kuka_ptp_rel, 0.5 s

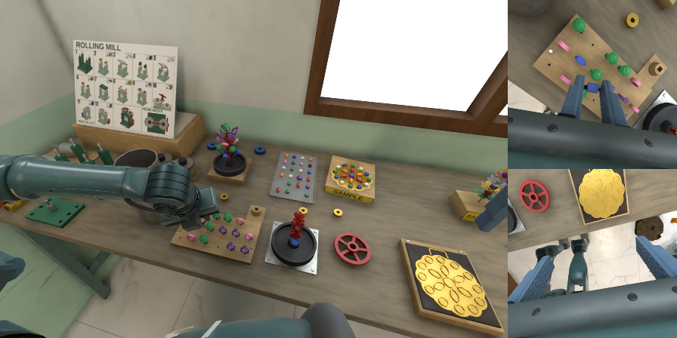R joints -26 123 34 117 -62 80 -138, 377 -299 286, 0 0 -100, 0 -100 0, 110. L joints 74 63 -94 134 -132 81 -73, 390 237 100, 38 9 -92, 49 -86 12, 22. Torso joints 461. Base. Head 16 41. Camera 110 23 546, 72 20 -66, 27 -96 0

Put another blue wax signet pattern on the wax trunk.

R: PTP_REL {A1 -0.09, A2 -0.02, A3 -0.04, A4 -0.03, A5 -0.06, A6 -0.07, A7 -0.04}
L: PTP_REL {A1 1.10, A2 -13.78, A3 4.81, A4 -9.87, A5 12.23, A6 6.45, A7 18.54}
L: GRIP(20.8)
